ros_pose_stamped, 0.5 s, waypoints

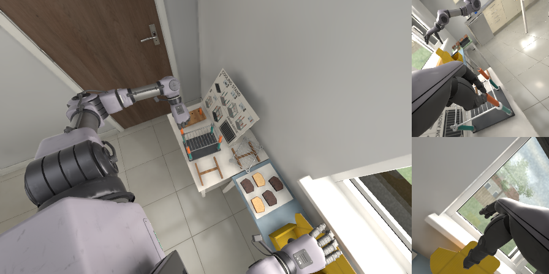R 427 -211 1128, 62 -24 -74, 75 -7 65, 96, tips 15 -12 123, 26 105 124, 5 106 125, -16 106 122, -40 102 103. L 311 456 1015, -2 -4 -100, 18 98 -4, 0, tips 14 -38 124, 21 -54 125, 5 -44 63, -12 -42 56, -28 -40 51. Base. Head 55 65. Camera 195 50 1722, 24 35 -90, 82 -57 0
right_pose: {position: {x: 0.4265, y: -0.2110, z: 1.1280}, orientation: {x: 0.710, y: 0.606, z: 0.171, w: 0.314}}
right_gripper: {position: 0.0960}
right_thumb: {thumb_x: 0.0150, thumb_y: -0.0121, thumb_z: 0.1231}
right_index: {index_x: 0.0259, index_y: 0.1054, index_z: 0.1244}
right_middle: {middle_x: 0.0050, middle_y: 0.1063, middle_z: 0.1253}
right_ring: {ring_x: -0.0161, ring_y: 0.1062, ring_z: 0.1217}
right_little: {little_x: -0.0397, little_y: 0.1020, little_z: 0.1032}
left_pose: {position: {x: 0.3106, y: 0.4561, z: 1.0154}, orientation: {x: -0.089, y: -0.996, z: 0.021, w: 0.009}}
left_gripper: {position: 0.0000}
left_thumb: {thumb_x: 0.0144, thumb_y: -0.0377, thumb_z: 0.1238}
left_index: {index_x: 0.0211, index_y: -0.0544, index_z: 0.1253}
left_middle: {middle_x: 0.0050, middle_y: -0.0445, middle_z: 0.0628}
left_ring: {ring_x: -0.0117, ring_y: -0.0424, ring_z: 0.0564}
left_little: {little_x: -0.0276, little_y: -0.0395, little_z: 0.0511}
base: {forward: 0.0000, left: 0.0000, turn_left: 0.000}
head: {pan: 0.966, tilt: 1.127}

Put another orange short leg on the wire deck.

right_pose: {position: {x: 0.4266, y: -0.2110, z: 1.1282}, orientation: {x: 0.710, y: 0.606, z: 0.171, w: 0.314}}
left_pose: {position: {x: 0.3114, y: 0.4570, z: 1.0092}, orientation: {x: -0.089, y: -0.996, z: 0.021, w: 0.009}}
left_gripper: {position: 0.0001}
left_thumb: {thumb_x: 0.0184, thumb_y: -0.0467, thumb_z: 0.1208}
left_index: {index_x: 0.0201, index_y: -0.0448, index_z: 0.1215}
left_middle: {middle_x: 0.0050, middle_y: -0.0444, middle_z: 0.0633}
left_ring: {ring_x: -0.0117, ring_y: -0.0434, ring_z: 0.0554}
left_little: {little_x: -0.0276, little_y: -0.0405, little_z: 0.0511}
base: {forward: 0.0002, left: 0.0000, turn_left: 0.000}
head: {pan: 0.963, tilt: 1.127}
